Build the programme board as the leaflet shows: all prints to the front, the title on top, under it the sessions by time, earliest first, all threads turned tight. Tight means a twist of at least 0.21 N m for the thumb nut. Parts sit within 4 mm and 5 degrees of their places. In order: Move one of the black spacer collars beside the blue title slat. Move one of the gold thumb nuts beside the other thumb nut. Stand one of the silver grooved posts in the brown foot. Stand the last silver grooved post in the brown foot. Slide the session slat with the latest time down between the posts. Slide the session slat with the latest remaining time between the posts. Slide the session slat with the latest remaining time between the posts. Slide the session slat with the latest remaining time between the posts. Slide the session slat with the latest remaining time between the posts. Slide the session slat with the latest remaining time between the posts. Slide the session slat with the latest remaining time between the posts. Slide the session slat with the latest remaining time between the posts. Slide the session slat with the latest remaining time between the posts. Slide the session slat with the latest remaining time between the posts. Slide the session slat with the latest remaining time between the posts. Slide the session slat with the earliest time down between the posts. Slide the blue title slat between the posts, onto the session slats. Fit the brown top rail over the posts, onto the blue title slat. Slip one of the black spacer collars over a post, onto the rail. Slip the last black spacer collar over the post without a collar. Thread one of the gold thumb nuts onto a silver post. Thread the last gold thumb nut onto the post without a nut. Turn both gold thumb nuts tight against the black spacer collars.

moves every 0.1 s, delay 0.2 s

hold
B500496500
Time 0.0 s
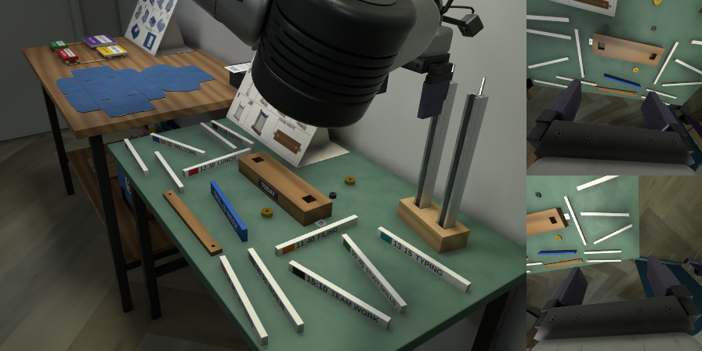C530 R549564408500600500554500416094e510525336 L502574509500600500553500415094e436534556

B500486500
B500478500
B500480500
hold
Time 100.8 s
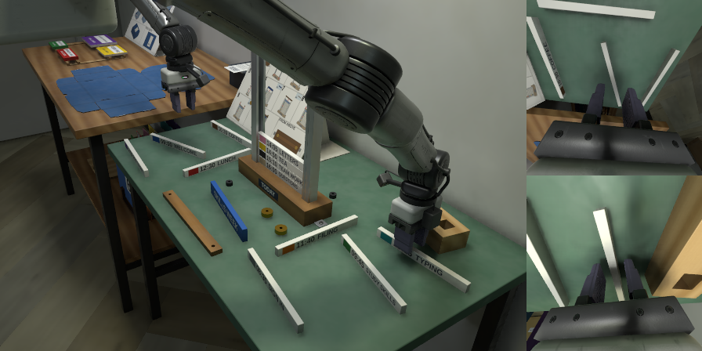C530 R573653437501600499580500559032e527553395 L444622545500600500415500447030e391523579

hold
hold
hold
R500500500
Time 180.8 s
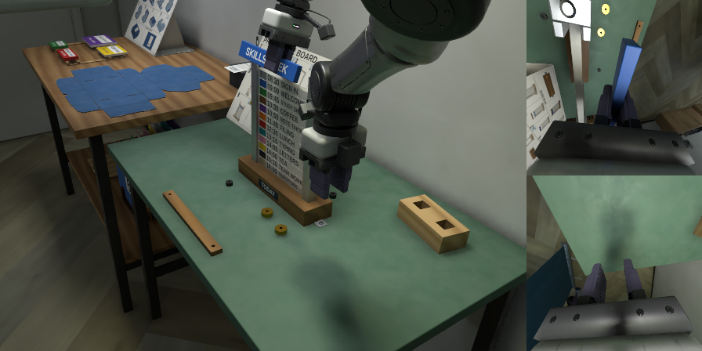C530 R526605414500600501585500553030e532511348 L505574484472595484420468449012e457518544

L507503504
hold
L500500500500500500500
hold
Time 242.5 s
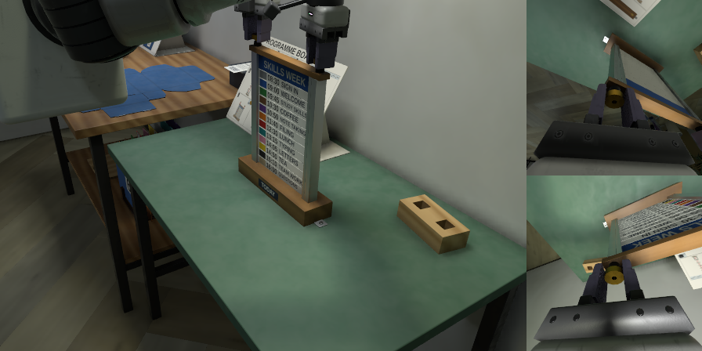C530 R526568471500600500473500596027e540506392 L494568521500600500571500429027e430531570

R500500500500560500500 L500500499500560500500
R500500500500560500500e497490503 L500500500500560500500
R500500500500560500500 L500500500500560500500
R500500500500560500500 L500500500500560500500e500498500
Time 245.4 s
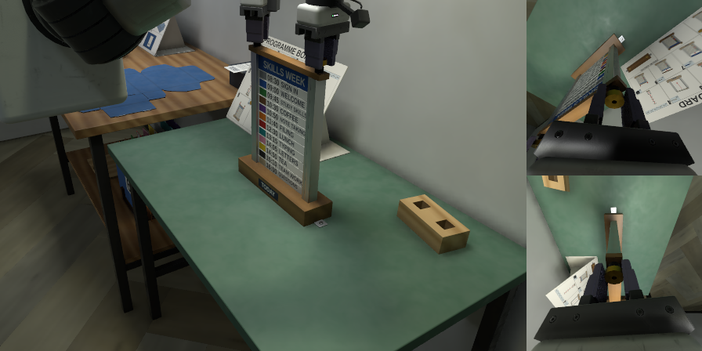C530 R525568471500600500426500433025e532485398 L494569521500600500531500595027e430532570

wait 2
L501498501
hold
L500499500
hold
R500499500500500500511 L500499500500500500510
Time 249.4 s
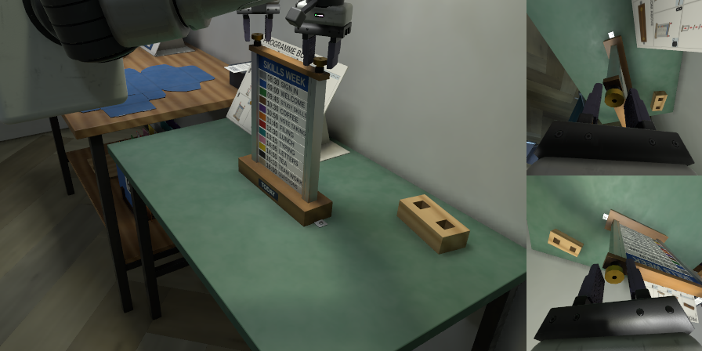C530 R526568471500600500407500536036e541510391 L494568521500600500599500515037e430532570

hold
R500500500
hold
L500501500
hold
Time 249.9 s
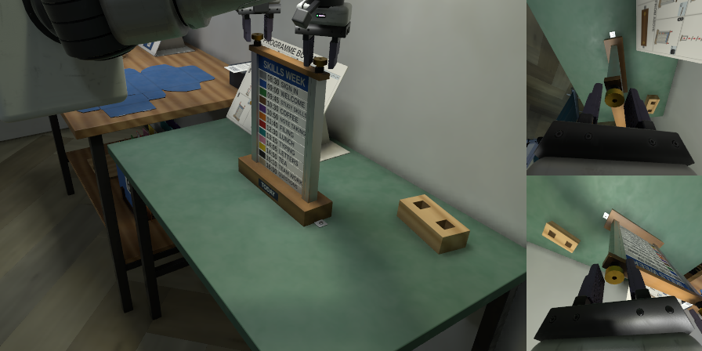C530 R526568471500600500405500531036e541510391 L494568521500600500598500521037e430531570

hold
hold
R500500500500500500482 L500500500500500500482
hold
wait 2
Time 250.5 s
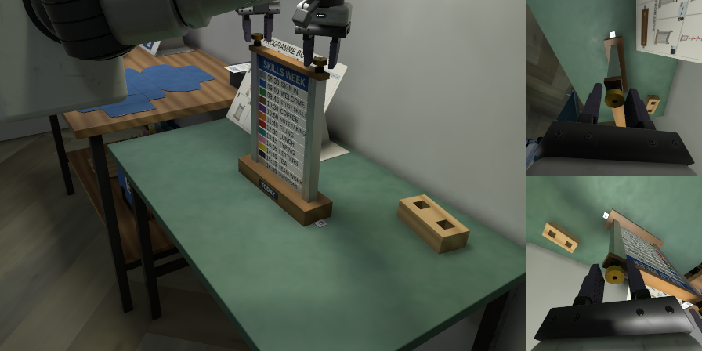C530 R526568471500600500405500531036e541510391 L494568520500600500598500521037e430531570

hold
hold
R500500500500513500500 L500500500500513500500
R500500500500536500500e498493501 L500500501500536500504
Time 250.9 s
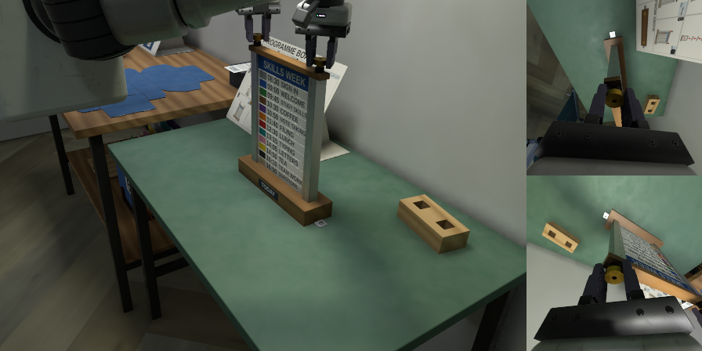C530 R526568471500600500405500531027e541510391 L494568520500600500598500521026e430531570

R500500500500553500500 L500500501500553500500
R500500500500559500500 L500500500500559500500
R500500500500560500500e498493502 L500500500500560500500e499498499
R500500500500560500500 L500500500500559500500
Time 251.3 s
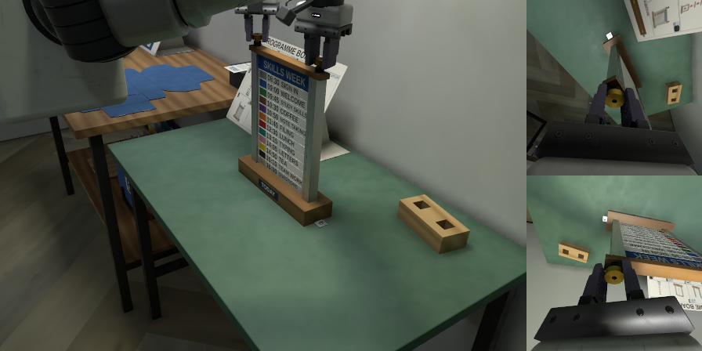C530 R526568471500600501427500569027e541508391 L494568521500600500597500477026e430531570

R500500500500560500500e498491502 L500500501500559500500
R500500500500560500500 L500500500500560500500
R500500500500560500500e498492501 L500500500500560500500
R500500500500560500500 L500500500500560500500
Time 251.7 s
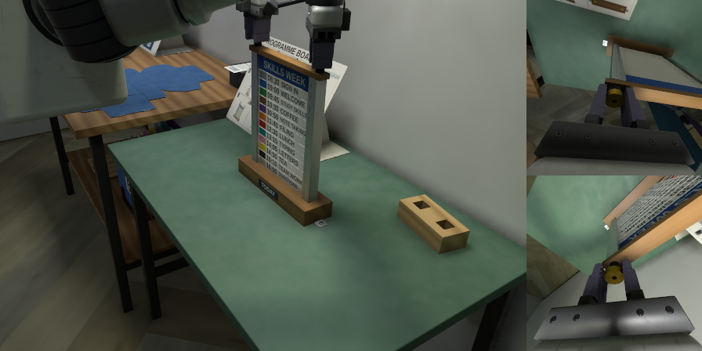C530 R526568471500600500506499600027e540505392 L494568521500600500545500411026e430531570

R500500500500559500500e497491503 L500500500500560500500
R500500500500559500500 L500500500500560500500
R500500500500560500500e497490503 L500500500500560500500e500497500
R500500500500561500500 L500500500500560500500
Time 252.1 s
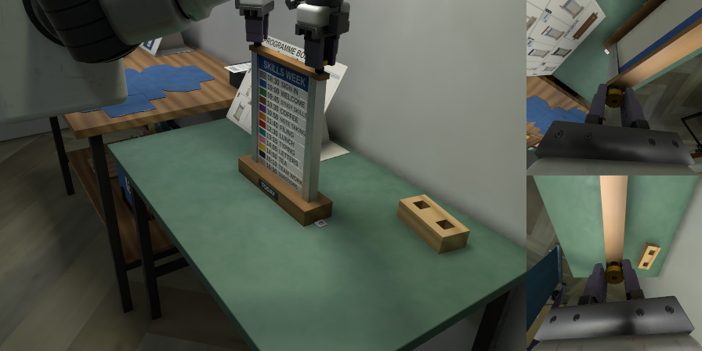C530 R526568471500600500580500560027e539502393 L494568521500600500460500408026e430531570

R500500500500560500500e496489503 L500500500500559500500
R500500500500560500500 L500500499500560500500
R500500499500560500500e496489503 L500500499500560500500
R500500499500559500500 L500500500500560500500
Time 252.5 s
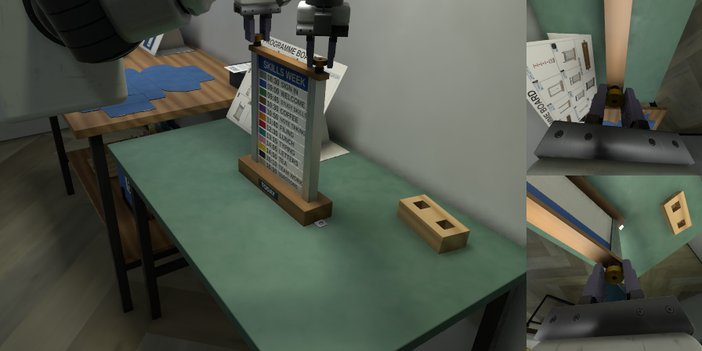C530 R526568471500600500597500476027e538498394 L494569521500600500404500471026e430531571

R500500500499559500500e495487505 L500500500500560500500
R500500500499560500500 L500500500500559500500
R500500500500561500500 L500500500500560500500e500497500
R500500499500560500500 L500500500500560500500
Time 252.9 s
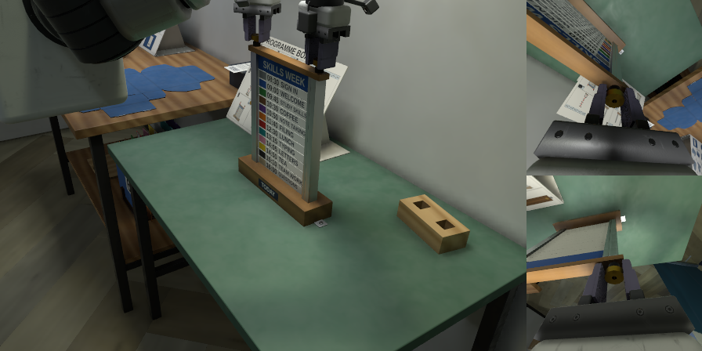C530 R526569471500600500545500411027e536493395 L494569521500600500416500555026e430531570

R500500500500559500500e493486506 L500500500500560500500
R500500500500560500500 L500500500500560500500
R500500500500547500500 L500500500500547500500
R500500500500523500500 L500500500500523500500
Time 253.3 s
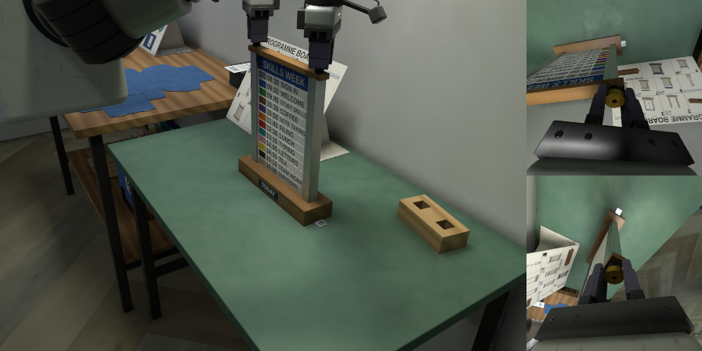C530 R526569471500600500450500413027e533487397 L494569521500600500499500600026e430531570

hold
R500500500500501500500 L500500500500501500500
hold
hold
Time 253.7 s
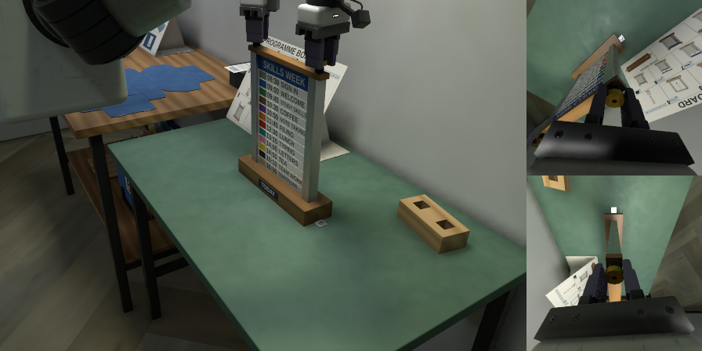C530 R526569471499600500426500433027e533486398 L494569521500600500530500595026e430531570

R500500500500500500510 L500500500500500500511
hold
hold
hold
hold
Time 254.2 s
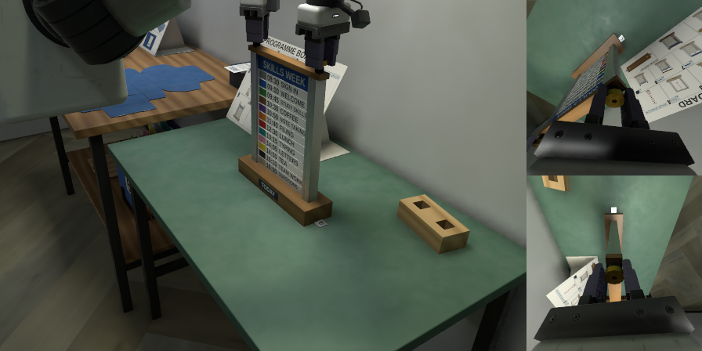C530 R526569471499600500426500433027e533486398 L494569521500600500531500595026e430531570

hold
hold
hold
R500500500500487500500e500500500 L500500500500487500500
R500500500500464500500 L500500500500464500500
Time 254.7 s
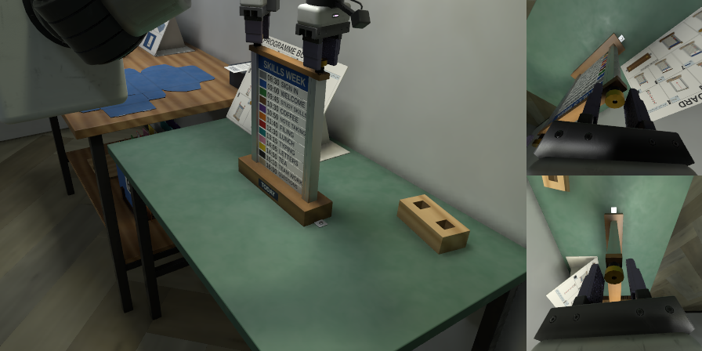C530 R526569471499600500426500433037e533486398 L494569521500600500531500595037e430531570

R500500500500446500500 L500500500500446500500e499498501
R500500500500441500500e507514495 L500500500500441500500
R500500500500441500500 L500500500500441500500
R500500500500440500500e506512496 L500500500500440500500
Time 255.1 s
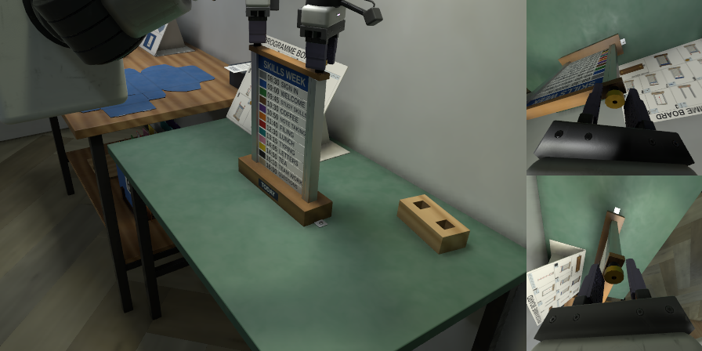C530 R526569471500600500462500407037e534489397 L494569521500600500486500599037e430531570

R500501499500440500500 L500500499500440500500
R499500500500440500500e504510497 L500500499500440500500
R500500500500440500500 L500500500500440500500
R500500500500441500500e503509498 L500500501500440500500
